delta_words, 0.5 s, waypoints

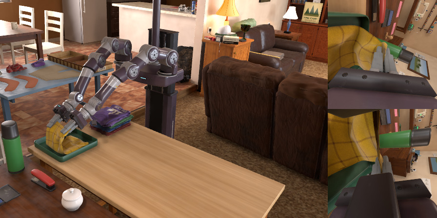R -569 790 1495, -45 47 -76, -28 -88 -38, 7. L -474 781 1421, -60 46 -66, -28 -89 -36, 7. Base. Camera 1711, 2 40 91, 100 -5 0

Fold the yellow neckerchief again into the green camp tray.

R right 18 down 6 away 21 tipaway 4 tipright 3 close 2 L right 19 down 8 away 23 tipaway 3 tipright 3 close 1 B500500500
